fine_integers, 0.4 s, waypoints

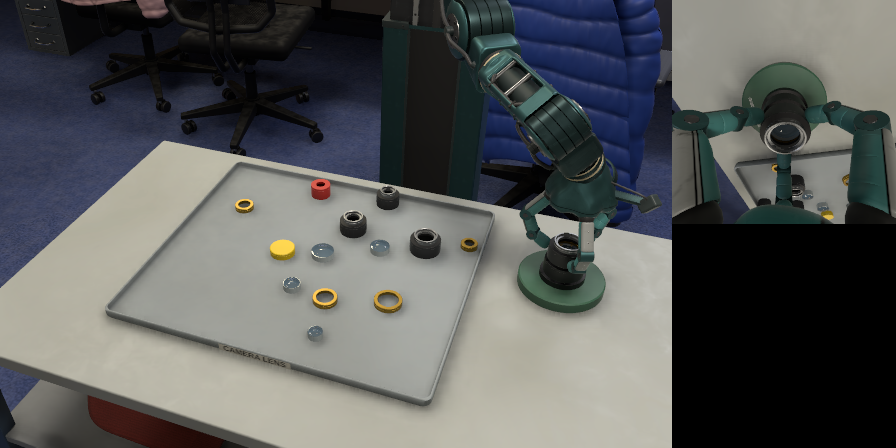R 464 337 65, 1 0 -100, 76 -65 1, 52, tips 0 -34 142, 30 18 143, -30 17 139. Base. Camera 1368 308 755, -75 -28 -60, -34 94 -1
46354,33699,6463,28464,13186,89,5197,0,-3354,14187,3047,1759,14311,-2956,1707,13921,0,0,0

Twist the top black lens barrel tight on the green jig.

46417,33773,6529,30513,7553,23,3906,0,-2935,14190,2143,1215,13822,-2019,1101,13457,-2,0,2
